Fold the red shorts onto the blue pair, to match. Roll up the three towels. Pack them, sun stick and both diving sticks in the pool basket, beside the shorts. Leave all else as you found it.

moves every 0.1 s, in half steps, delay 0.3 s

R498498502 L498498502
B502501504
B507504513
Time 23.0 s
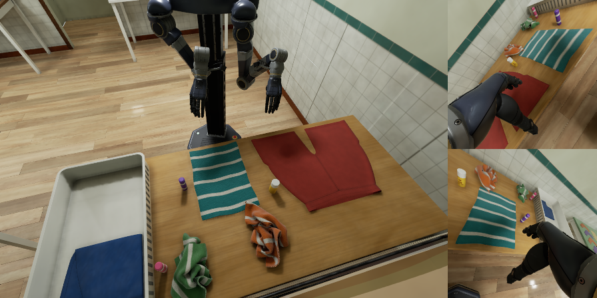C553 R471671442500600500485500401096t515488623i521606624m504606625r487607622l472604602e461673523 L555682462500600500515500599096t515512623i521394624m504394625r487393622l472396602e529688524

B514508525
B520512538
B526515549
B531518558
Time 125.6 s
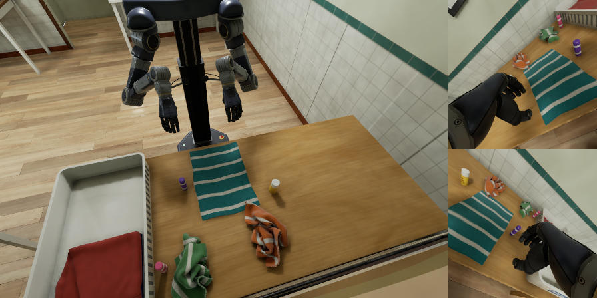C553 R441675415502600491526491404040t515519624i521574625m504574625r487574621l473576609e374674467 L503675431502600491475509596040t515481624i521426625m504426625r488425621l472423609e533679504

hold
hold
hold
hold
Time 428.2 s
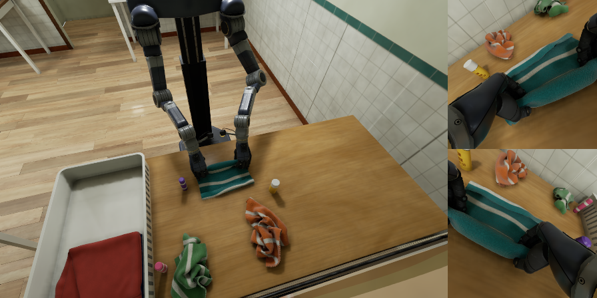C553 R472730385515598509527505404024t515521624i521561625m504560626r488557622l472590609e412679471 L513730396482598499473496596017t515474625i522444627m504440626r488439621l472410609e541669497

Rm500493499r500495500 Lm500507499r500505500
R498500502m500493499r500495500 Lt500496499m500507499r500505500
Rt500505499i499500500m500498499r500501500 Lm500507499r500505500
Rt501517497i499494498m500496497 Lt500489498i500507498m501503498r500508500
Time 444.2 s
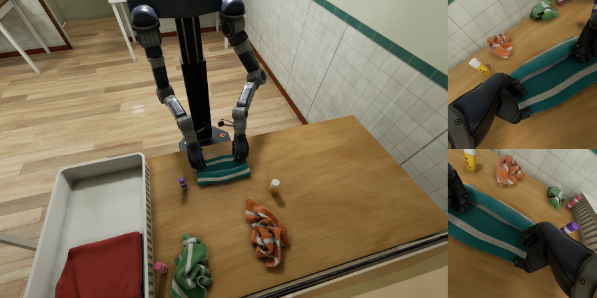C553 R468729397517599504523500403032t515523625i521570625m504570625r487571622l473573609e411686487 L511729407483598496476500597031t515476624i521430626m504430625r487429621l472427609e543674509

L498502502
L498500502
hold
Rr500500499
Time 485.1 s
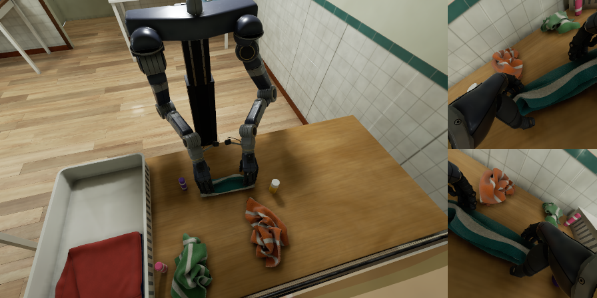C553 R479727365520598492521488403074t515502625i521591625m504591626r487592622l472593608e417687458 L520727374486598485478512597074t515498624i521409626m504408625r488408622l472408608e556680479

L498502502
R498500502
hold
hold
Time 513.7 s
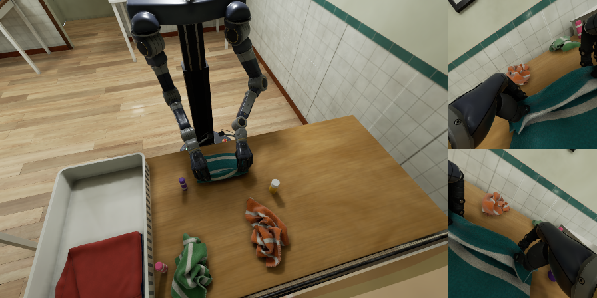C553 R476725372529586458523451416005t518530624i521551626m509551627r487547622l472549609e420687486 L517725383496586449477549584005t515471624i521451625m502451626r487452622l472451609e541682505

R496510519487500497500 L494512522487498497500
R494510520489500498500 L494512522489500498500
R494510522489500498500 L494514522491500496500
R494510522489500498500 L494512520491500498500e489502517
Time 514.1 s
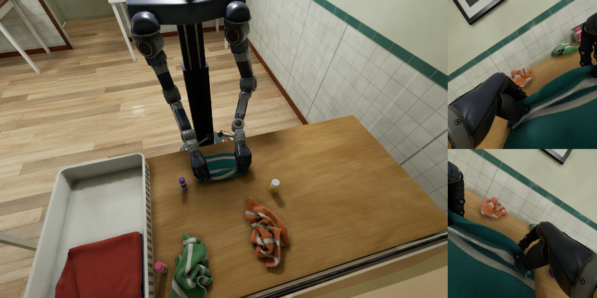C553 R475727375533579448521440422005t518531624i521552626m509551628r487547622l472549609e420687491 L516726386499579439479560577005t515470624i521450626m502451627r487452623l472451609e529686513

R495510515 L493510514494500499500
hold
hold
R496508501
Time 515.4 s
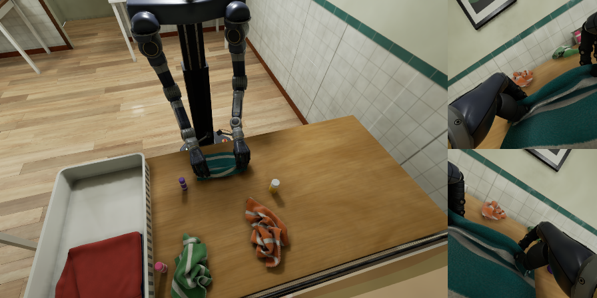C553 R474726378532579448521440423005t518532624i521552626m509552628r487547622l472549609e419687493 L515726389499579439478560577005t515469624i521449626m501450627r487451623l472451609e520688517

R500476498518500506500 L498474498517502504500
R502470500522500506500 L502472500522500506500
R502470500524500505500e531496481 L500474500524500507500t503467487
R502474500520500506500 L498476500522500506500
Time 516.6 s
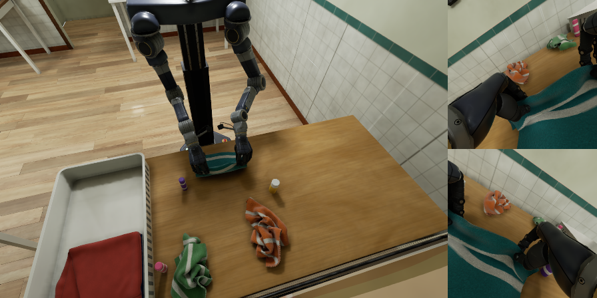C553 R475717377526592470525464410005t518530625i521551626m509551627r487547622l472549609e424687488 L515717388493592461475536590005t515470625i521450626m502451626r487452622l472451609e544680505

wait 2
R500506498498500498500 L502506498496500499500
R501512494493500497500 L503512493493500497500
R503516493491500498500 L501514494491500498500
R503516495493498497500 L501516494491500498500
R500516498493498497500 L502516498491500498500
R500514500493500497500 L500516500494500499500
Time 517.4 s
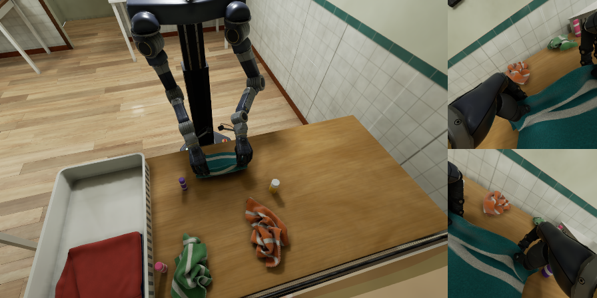C553 R475719376527591467524460411005t518530624i521551626m509551627r487547622l472549609e424687488 L516719387494591458476539589005t515470625i521450626m502451626r487452622l472451609e541682506

R500516502493500497500 L500516502494500499500
R498518502496500499500 L500516502494500499500
R498516502496500499500 L500516502496498499500
R498516502496500499500 L498516502496500499500
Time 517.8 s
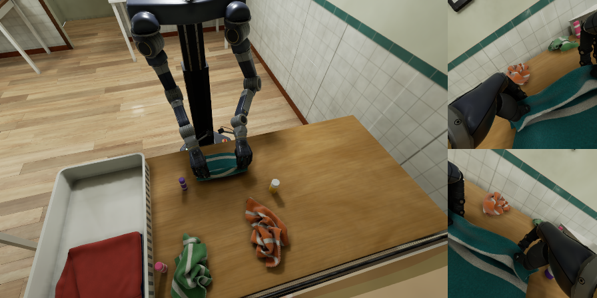C553 R476722375529588463524456414005t518531624i521551626m509551627r487547622l472549609e423687488 L516722386495588453476544586005t515470624i521450626m502451627r487452622l472451609e536684508

R498510502
L499504504
hold
L500502502
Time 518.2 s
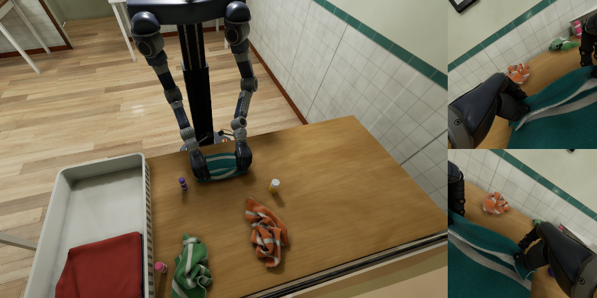C553 R475726375529587460524453415005t518531624i521551626m509551627r487547622l472549609e422687488 L516726386495587450477547585005t515470624i521450626m502451627r487452622l472451609e533685509

R500500502t501531487i498481491 L500502502502500500500t503467487
R501502504504500501500t500523492i499488495m496494495r500505501l499505501 L498502502506498501500t502475492i499510496m503505496r500495500l499495501
R501504504509500502500t498506498i500506500m496506498r500513501l498512501 L498502502510498500500t500493498i500495500m502491499r500488500l499488501
R500502502511500504500t497495500i500515500m497515499r500521500l499519501 L498502502513498501500t500505500i499485500m501483499r500481499l500482500
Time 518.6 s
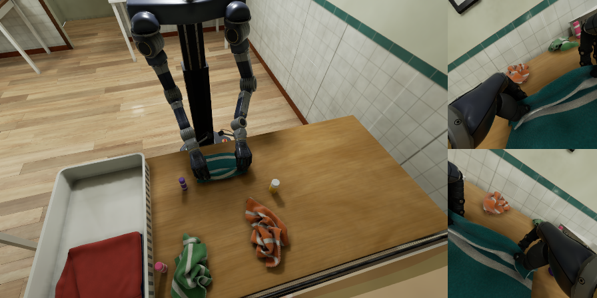C553 R475726375529587460524453415005t518531624i521551626m509551627r487547622l472549609e422687488 L516726386495587450477548585005t515470624i521450626m502451627r487452622l472451609e533685509

R500500502515500505500t497492500i499516499m498512499r500516499l500514500 L498502502517500504500t499507500i499484500m501486499r501483500
R500496502520500506500t497490500i499514498m498514498r500510499 L500498500520500506500t499509500i499484498m501487498r501490499l501494499
R500494500522500506500t498491501i500507499m499506499l501505499 L500496500522500506500t499508500i500493498m501495499l501494499e548472459
R498492500520500506500t498493501i500501500 L498492502522500506500i500499499
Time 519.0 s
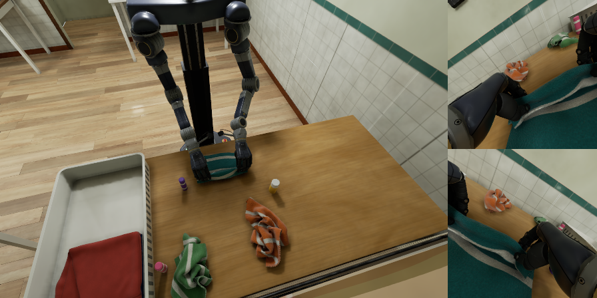C553 R476727375527590466524460412016t517531624i521562626m505562626r487563622l471564610e425687487 L516727386494590457475540588016t515469624i521439626m503438626r487437622l471436610e539682505

R498490500520500506500i500498501m501499501l501503500 L498488502522500506500t500505501i500502501m500501501
R498482502520500506500 L498480502520500506500t500496500i500499501m500499501r500502500l500501500
R499472504517500504500 L498472502517500504500t501488499i500501500m500500499
R496466511517500504500t501502500 L496466509517500504500t501483497i500504499m500502499l500502500
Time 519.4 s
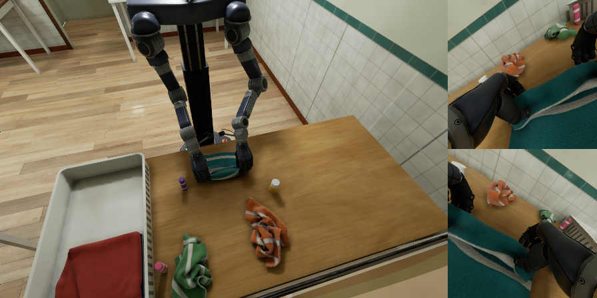C553 R476726376523595481526475407033t514523624i521571625m504570625r487570621l472571609e432685483 L516726387490596473474524593033t515477624i521429625m504430625r488430621l473429609e547677496

R494464520517500504500t501503500 L492464518517500504500t500502500i500502500m500501500r500499500l500499500e524476478
R491472533513500505500t501503500 L491472533515500503500e520486496
R487482544509500504500 L489482543511500504500e509500514
R484496550509500502500 L484494550509502502500t500504501e502508526
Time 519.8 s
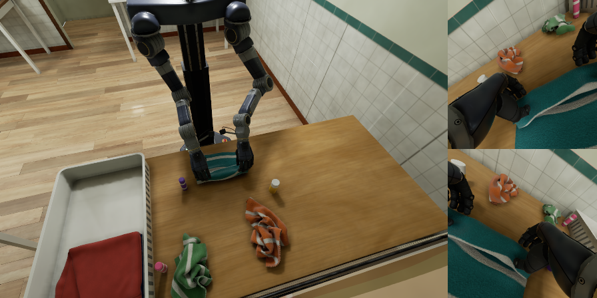C553 R475720378520598495527490404033t514522625i521569626m504569626r487570621l473572609e437683479 L515720388486598486473510596019t516465623i521432625m504431624r488432621l472430609e552672491

R485506552509500502500 L485504552509502502500e496512529
R487514546506500501500 L486514548e493514532
R490518537 L490518537
R493512522 L492512520
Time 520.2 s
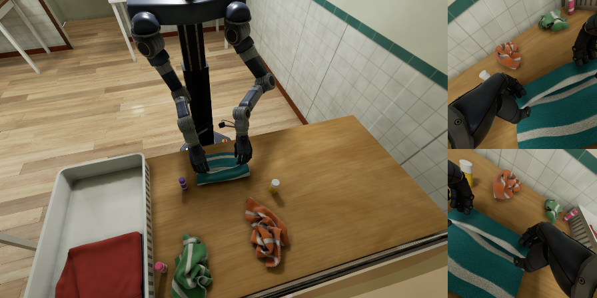C553 R472717388517599503527498404030t515524625i521569626m504569626r487570621l473572609e431685484 L512717398484599494473501596029t515475624i521431625m504431625r488431621l472429609e553673496

hold
L500500502
L500500502
R499500504 L499500504
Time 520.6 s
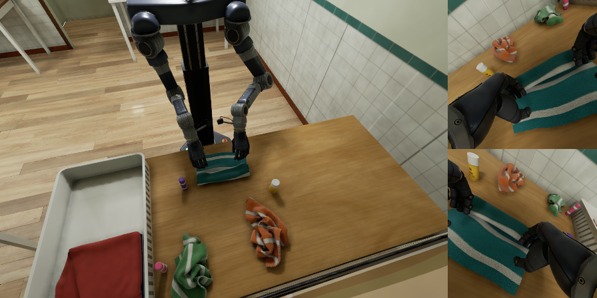C553 R470720394517599504526500404030t515524625i521569626m504569626r487570621l473572609e425687487 L510720405483599496473500596030t515476625i521431625m504431625r488431621l472429609e552675501

R498504519500502500500 L501504512500504500500
R497508533500506500500 L502508520500510500500
R496510538500506500500 L503510524500512500500
R497512533500506500500 L501512522498512500500
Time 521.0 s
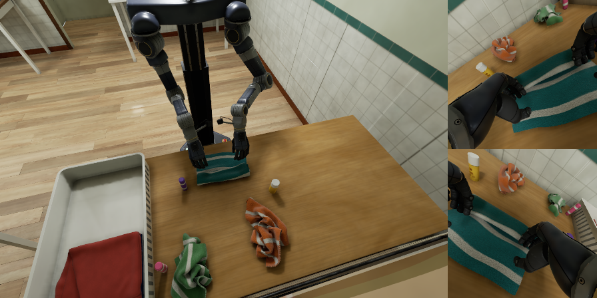C553 R471721395517598505526500404030t515524625i521569626m504569626r487570621l473572609e423687488 L511721405483599496474499597030t515476625i521431625m504431625r488431621l472429609e552676502

R498516529500506500500 L502514518498514500500
R497516525500504500500 L503514516500514500500
R498514519500504500500 L503516514502510500500
R498514517 L502516510500508500500
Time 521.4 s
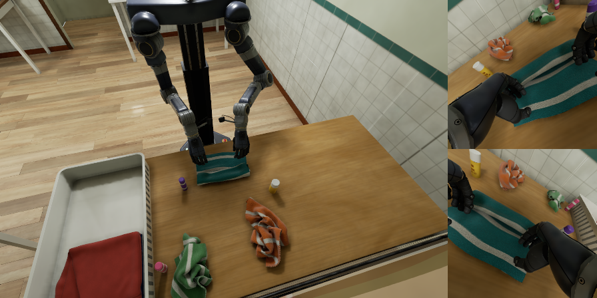C553 R470723402517599504522500402030t515524625i521569626m504569626r487570621l473572609e412688490 L511723410483598497483500599030t515476625i521431625m504431625r488431621l472429609e554675508

R497516513500502500500 L502514508500506500500
R498516509500502498500 L499514506500504500500
R501516506 L499516504500502500500
R498516502 L498516502
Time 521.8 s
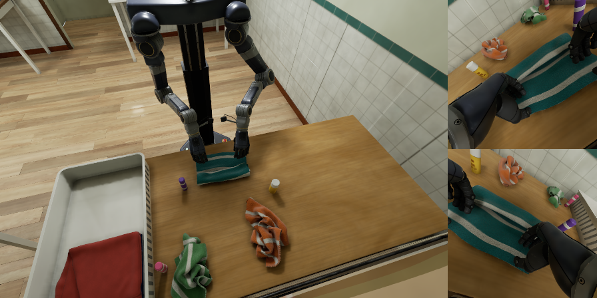C553 R469727406516599503519500402030t515524625i521569626m504569626r487570621l473572609e406688491 L512727412483598498490500600030t515476625i521431625m504431625r488431621l472429609e556674509

hold
R498502500
hold
hold
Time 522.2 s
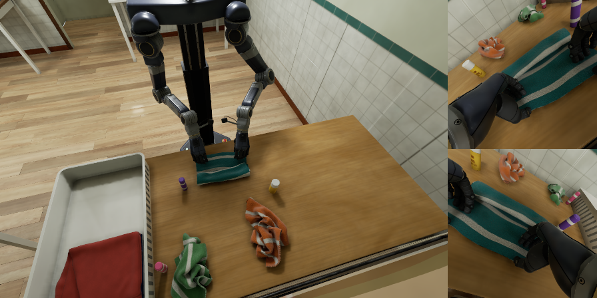C553 R470730406517598503518500402030t515524625i521569626m504569626r487570621l473572609e405688491 L512730413483598499492500600030t515476625i521431625m504431625r488431621l472429609e555674510

Rm499500500 L500500502
R500502502 L498502502
L498504500
R498504502 L498504500
R498504502 L498504502
R498504502 L498506502r499499501
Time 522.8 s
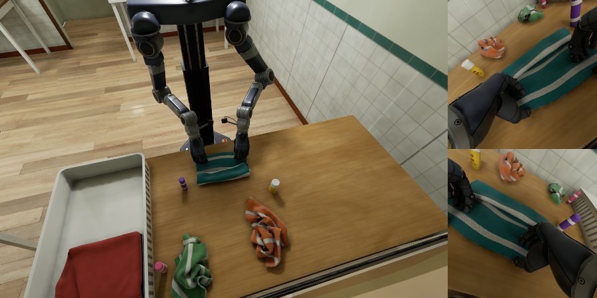C553 R470731406517598503518500402030t515524625i521569626m504569625r487570621l473572609e405688491 L512731413483598499492500600030t515476625i521431625m504431625r488431621l472429609e555675510

Rt500501500
L498504502m499499501
Rm501501500 Lr500498501
hold
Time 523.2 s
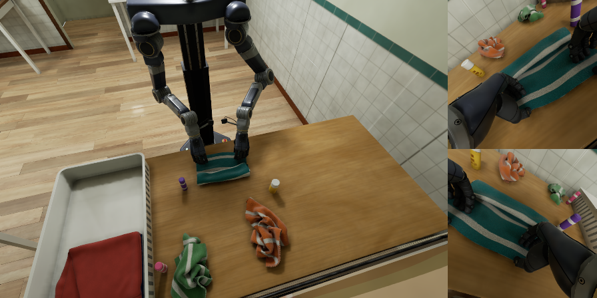C553 R470731406517598503518499402030t515525625i521569626m504569625r487570621l473572609e405688491 L512731413483599498492500600029t515476625i521431625m504431625r487431621l472429609e555675510

Lm500499501
R500504502t500505500i500494500m500497501r500496500l500496500 Lt500495500i500504500m500503501r500504500l500504500
Rt500506500m500496501r500495500l500495500 Lt500494500i500505500m500504501r500505500l500505500
R500506502i500493500l500495500 Li500505500m500505500r500505500l500505500
R498506502t500505500i500493500m500495500r500495500l500495500 Lt500495500i500505500m500505500r500505500l500505500
Rt500505500i500493500m500495500r500495500l500494500 Lt500495500i500505500m500505500r500505500l500505500
Rt500505499i500493499m500495500r500495500l500494500 Lt500495500i500505500m500505500r500505500l500505500
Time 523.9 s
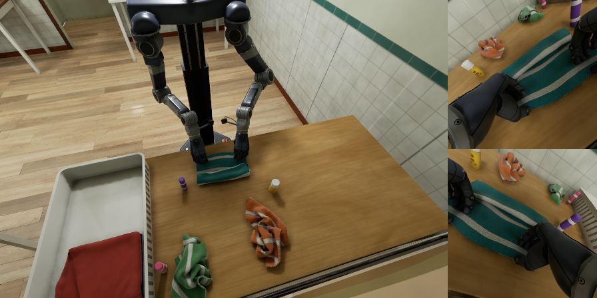C553 R470731406518598502518499402020t515529625i521563626m504566625r487566621l472567609e405688491 L512731412483599498492501600021t515471625i521436625m504435625r488435622l472433609e555675510

Rt500506499i500493499m500495500r500495500l500494500 Lt500494500i500505500m500505500r500505500l500505500
Rt500506500i500494500m500495500r500495500l500494500 Lt499494500i500506500m500501500r500505500l500505500
Ri500495500m500495500r500495500l500494500 Lt499493500i500506500r500505500l500505500
Rt499505500i500494499m500495500r500495500l500494500 Lt499492499i500506500r500506500l500505500
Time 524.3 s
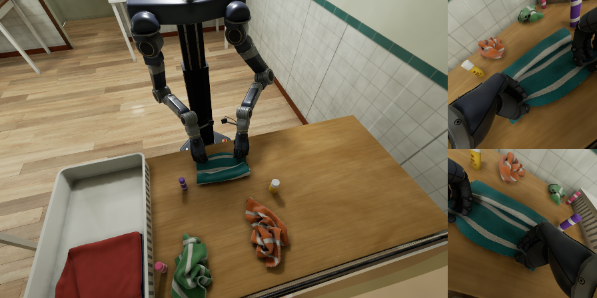C553 R470731406518598502518499402009t516534624i521555625m504561625r487560621l472560610e405688491 L512731412483598498492501600012t516467625i521442626m504438626r488441622l472440609e555675510

R498506502502502502500t499507499i500494498m500495500r500495500l500494500 L500504502t499497499i500507499r500506500l500505500
Rt499508499m500495500r500495500l500495500 Lt499496499r500504499
Rt499508499m500495500r500495500 Lt500483495i499508497m500504499r500503499
R497508503m500495500r500495500 L501506504t502471489i499513494m501506498
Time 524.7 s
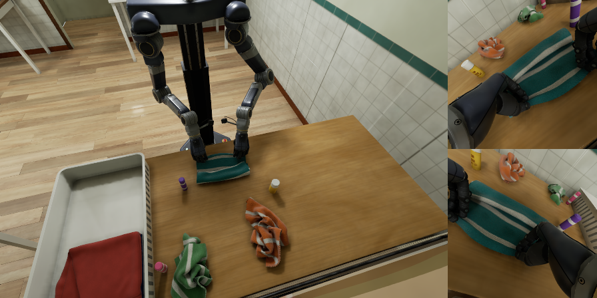C553 R470731406517598503518499402000t516538625i521549625m504556625r487554622l472552610e405688491 L512731413483598498492500600005t516463626i521447626m504439625r487447622l472446609e555675510

Ri500499500m500499500r500496500 Lt503464482i498518491m501509496
R495508503t501516494i499493497m500496498 Lt503467483
Rt503527488i498486494m500493496 Lt503475486
Rt504534482i498482491m500491495 L502506502i497517492
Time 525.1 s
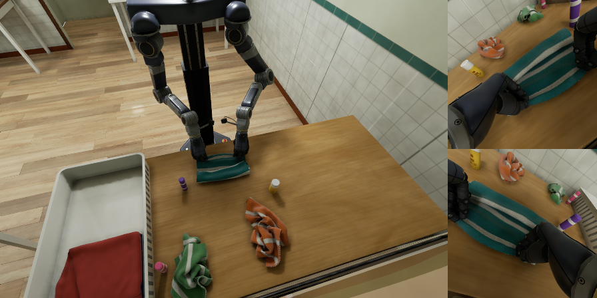C553 R470731406517598503518499402000t515539626i521550626m504553626r487548622l472549610e406688491 L512731413482598498492500600000t516453623i522450625m504442624r487449622l472448609e555675510

Rt504533483
hold
Rt506528486
Lt506477488
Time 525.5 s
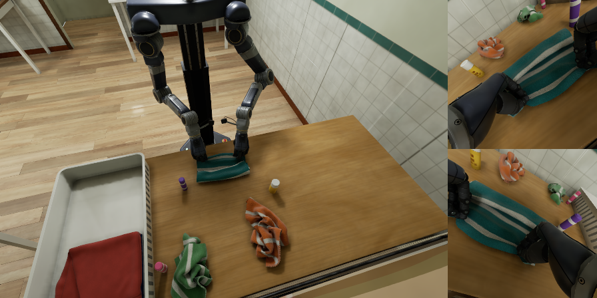C553 R470731406517598503518500402000t513546623i520551626m504551624r487547622l472549610e406688491 L511731413482598498492500600000t513451622i521448626m504442624r487450621l472448609e555675510

hold
L503508503
R497508503
L503506503
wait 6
R496498501500500500500 L502500502
R498490500 L502492500500498498500
R500486500498500500500 L502486500
R500480500i498480491 L500482500498498500500
R500480498 L500482498498498500500m500505498
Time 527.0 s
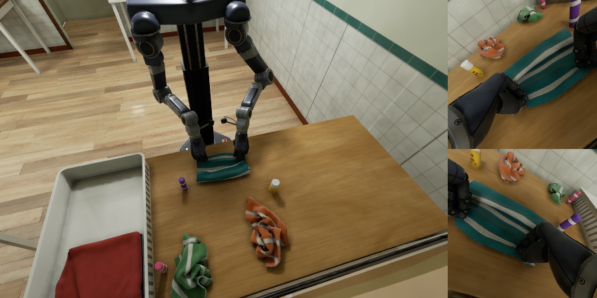C553 R470730406517598503518500402000t513547623i521551626m504551624r487547622l472549610e406688491 L512730413483599498492500600000t511450621i520449625m504443624r487450622l472448609e554675510

R502480498498500498500 L499482496498498498500
R501480496 L499484496498498498500
R501482494498498500500t505525486 L497484497498498500500
R501482494t503512495i497490496m501497499r500502500l500501500 L499484494498498500500
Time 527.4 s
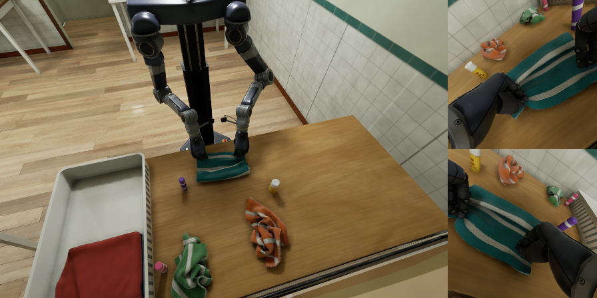C553 R470726406517599502518499402000t514549623i523551626m503550624r487547622l472549610e407688491 L512727412483599497490501600000t511449621i520449625m504442624r487450621l472448609e554675510

R501482494498500498500i497491496r500504500l500504500 L501486494498498500500
R500484492498500498500t503511495 L501486494498498500500r500499500l500499500
R502484491498498498500t503511495i499491496m500497498 L500486492498498498500
R502482491t502508496i500492497m500498499 L502486491498498498500
